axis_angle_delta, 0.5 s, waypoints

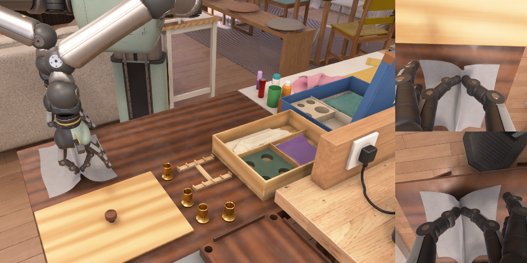R 388 -129 866, 0 1 -100, -56 83 0, 0, tips 0 -10 145, 23 78 145, 0 6 147, -23 86 142. L 575 -11 866, 1 -1 -100, 55 -84 1, 0, tips 0 9 146, 23 -78 145, 0 -7 147, -23 -78 145. Base. Camera 1321 400 1505, -83 -8 -55, -10 99 0

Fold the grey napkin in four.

right position: 0.0 0.0 4.0; rotation: -0.28 0.79 -0.55 0.1; thumb: 0.0 1.4 -0.6; index: 0.0 0.1 0.0; middle: 0.0 -2.1 -1.1; ring: 0.0 0.3 -0.2
left position: 0.0 0.1 4.1; rotation: 0.35 0.93 0.10 0.1; thumb: 0.0 -1.6 -0.7; index: 0.0 0.0 0.0; middle: 0.0 2.2 -1.1; ring: 0.0 0.0 0.0
base: 0.0 0.0 0.0
